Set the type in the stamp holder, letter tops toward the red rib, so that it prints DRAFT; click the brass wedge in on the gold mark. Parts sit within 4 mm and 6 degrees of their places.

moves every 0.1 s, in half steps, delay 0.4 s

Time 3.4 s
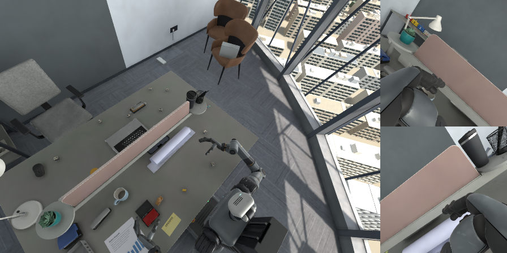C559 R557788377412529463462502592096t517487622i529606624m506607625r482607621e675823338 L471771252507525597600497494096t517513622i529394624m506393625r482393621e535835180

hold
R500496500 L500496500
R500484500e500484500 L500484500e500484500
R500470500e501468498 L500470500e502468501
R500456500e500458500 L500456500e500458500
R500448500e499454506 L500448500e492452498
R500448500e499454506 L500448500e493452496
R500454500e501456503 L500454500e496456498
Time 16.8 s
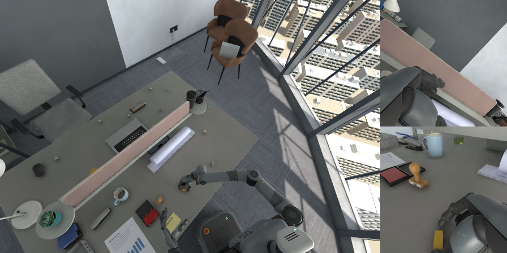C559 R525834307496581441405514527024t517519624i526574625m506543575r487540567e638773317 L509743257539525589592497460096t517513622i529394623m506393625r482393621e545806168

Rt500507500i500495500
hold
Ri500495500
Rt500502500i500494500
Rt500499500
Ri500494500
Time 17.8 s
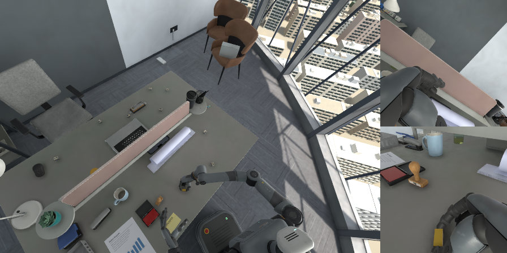C559 R525835307495581441405514527015t517524624i525566625m506543575r487540567e637773317 L509743257539525589592497460096t517513622i529394623m506393625r482393621e545806168

R500496500i499485495m500500497r500500497
R501490498m500500497r500500497
R500476500m500500497r500500497e504484509
R502462501m500500497r500500497e504476514
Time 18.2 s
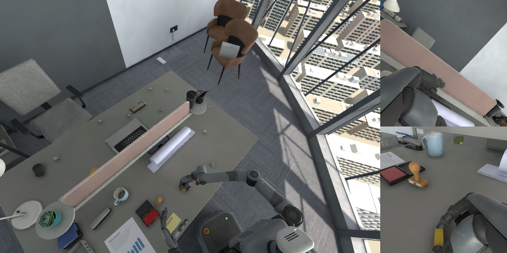C559 R525835307496581441405514527012t516526623i525565625m506544573r487540565e637773317 L509743257539525589592497460096t517513622i529394623m506393625r482393621e545806168

R502444501e509470516
R501428498m500500497r500501497e511466517
R500412500e511460517
R500406500e508454515
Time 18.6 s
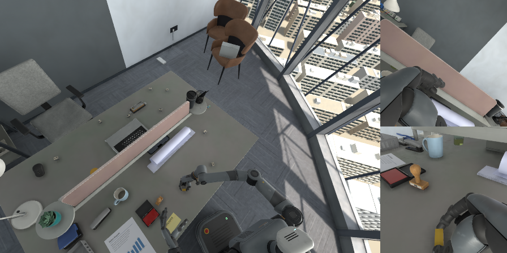C559 R525831307495581441405514527011t516527623i525565625m506544569r487540561e638772318 L509743257539525589592497460096t517513622i529394623m506393625r482393621e545806168

R500402500t504516496i499484495m500501498r500501499
R502400501
R500400500
R500400500
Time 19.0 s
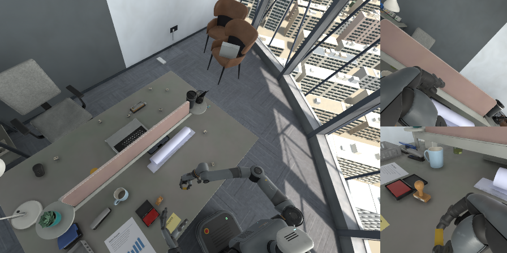C559 R525818307495581441405514527011t516527623i525565625m506544566r487541558e640765322 L509743257539525589592497460096t517513622i529394623m506393625r482393621e545806168

R501400498e498452504
R503402499e496448503
R502406501
R500416500
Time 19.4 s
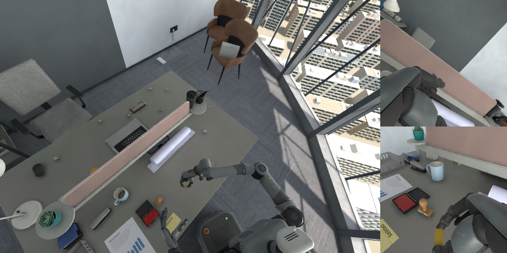C559 R525794307495581441405514527011t516527623i525565625m506545564r487542557e641755324 L509743257539525589592497460096t517513622i529394623m506393625r482393621e545806168

R499434502
R500458500
R500476500
hold
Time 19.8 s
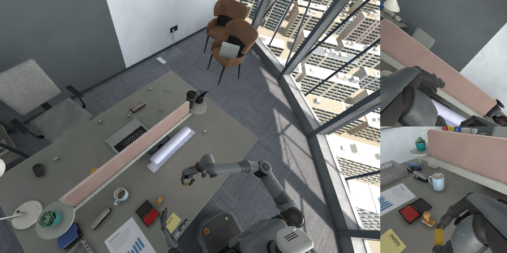C559 R525775307495581441405514527012t516527623i525565625m506545564r487542557e641745325 L510743257539525589592497460096t517513622i529394623m506393625r482393621e544806168

hold
hold
Lm500501500
Lm500515500r501508501
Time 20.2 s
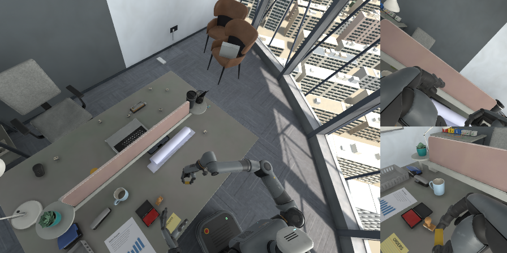C559 R525765307495581441405514527011t516527623i525565625m506545564r487542557e640740324 L509743257539525589592497460096t517513622i529394623m506393625r482393621e544806168

Lm500547486r503537497
Li500501500m500555466r505562472
Lm500544454r504556453
Lm500520464r502529451
Lm500506482r500507471
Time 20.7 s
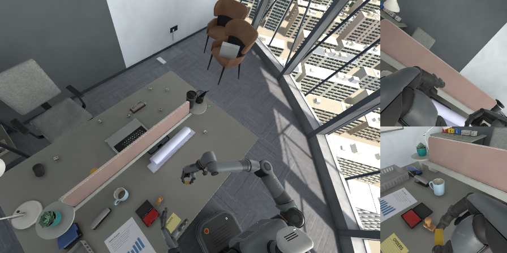C559 R525765307495581441405514527011t516527623i525565625m506545564r487542557e639740324 L509743257539525589592497460096t517513622i529394623m506397625r482395621e544806168

Lm500501494r500500490
Lm500500498r500500496
hold
L501496498501500498500
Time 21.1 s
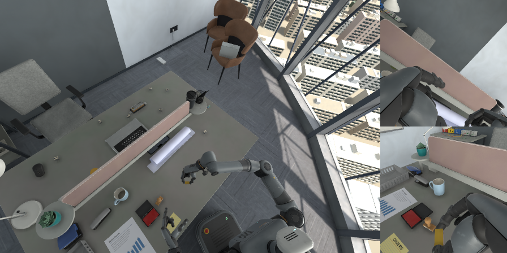C559 R525765307495581441405514527011t516527623i525565625m506545564r487542557e639740324 L509743257539525589592497460071t517513622i529395624m506456579r487460574e544806168

Rt505516496r500501500 L503492499504500493500e504494493
L504486497508500489500e505490487
L506480497510500485500e503488481
L507474495513500480500e500486479
L507468495514502474500e500482475
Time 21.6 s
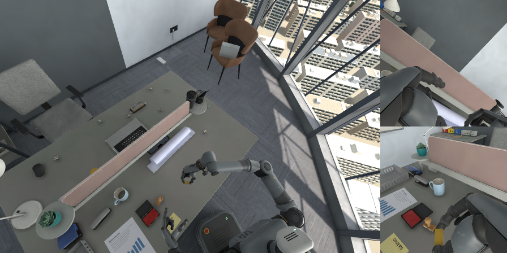C559 R525765307495581441405514527012t516527623i525565625m506545564r487542557e639740324 L509742257539524589592496460071t517513622i529395624m506456575r487460567e544806168

L507464492517502468500e500478470
L507458492520502463500e501474464
L507452492523502458500e502470462
L505448491524504452500e502464462
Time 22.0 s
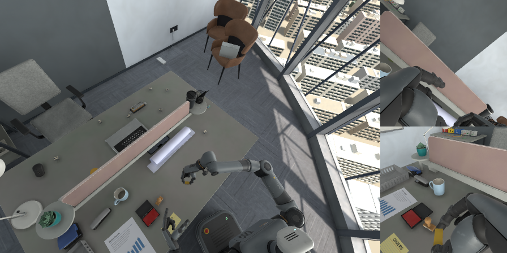C559 R525765307495581441405514527012t518527623i525565625m506545564r486543557e639740324 L511737256542511590591487460071t517513622i529395624m506456575r487460567e545804164

L503446490526506444500e503462461
L498444492527506437500e501458460
L493444492528506431500e501452460
L486444492528508424500e500446462
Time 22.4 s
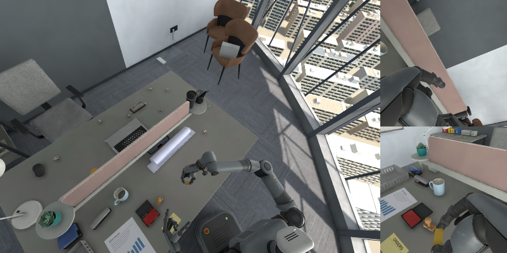C559 R525765307495581441405514527012t518527623i525565625m506545564r486543557e639740324 L512728255543489590585471456071t517513622i529395624m506456575r487460567e545798157

L479446493529510418500e500442463
L472450494531512410500e500440466
L465458493532514399500e502442471
Rt502516496 L459466487535516389500e510450473
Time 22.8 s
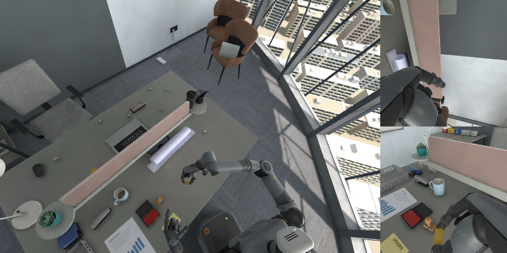C559 R525765307495581441405514527012t518527623i525565625m506545564r486543557e639740324 L511714253530450581559443443071t517513622i529395624m506456575r487460567e545788148

L459478480536520388500e517464477
L462488470537524390500e520480484
L463496464540526394500e523492487
L462504461539526396500e528498486
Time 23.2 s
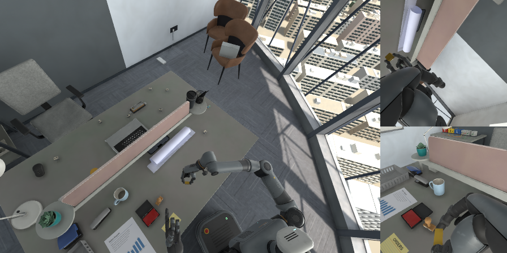C559 R525765307495581441405514527012t518527623i525565625m506545564r486543557e639740324 L502703251490425566506433426071t517513622i529395624m506456575r487460567e545775141

L461512463539528396500e528498486
L464520466541528395500e530498487
L464530469541526395500e532500488
L464536469541526395500e531500489
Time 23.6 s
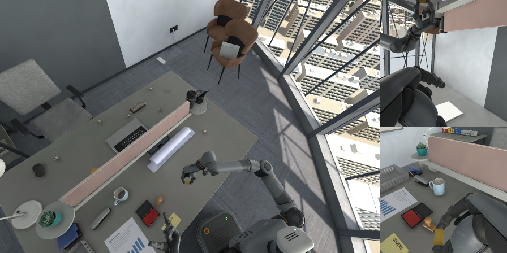C559 R525765307495581441405514527012t517527623i525565625m506545564r486543557e640740324 L492701244441439553451475417071t517513622i529395624m506456575r487460567e549769136

L460546469546522391500e529508493
L448568470550516375500
L443598478551512361500
L451616489546506361500
